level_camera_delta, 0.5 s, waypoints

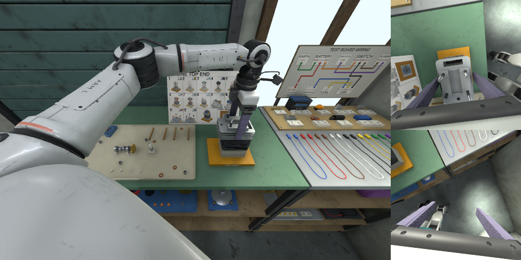R 438 207 25, 0 100 0, 83 0 -56, 128. L 160 341 400, 0 100 0, 0 0 -100, 104. Base. Head 34 42. Camera 506, 0 67 74, 100 0 0

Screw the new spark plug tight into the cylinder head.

R500500500 L497411501500500500500 B500500500
